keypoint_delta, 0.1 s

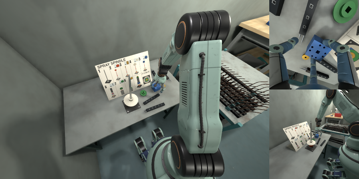R 195 667 481, 0 100 0, -46 0 89, 73, tips 0 -57 147, 34 16 149, -35 16 148. Base. Camera 728, 0 83 56, 100 0 0

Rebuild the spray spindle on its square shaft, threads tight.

R496450498494500514506500486t500499500i487498498m514497498 B500500500
